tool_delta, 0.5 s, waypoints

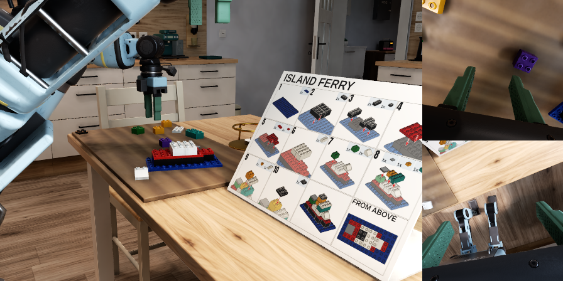R -5 -30 665, 0 100 0, 35 0 -94, 110. L -181 241 1264, 0 100 -1, 57 -1 -82, 46. Base. Camera 341, 0 25 97, 100 0 0

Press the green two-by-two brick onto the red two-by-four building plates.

R500500500 L514360532501500475500 B500500500
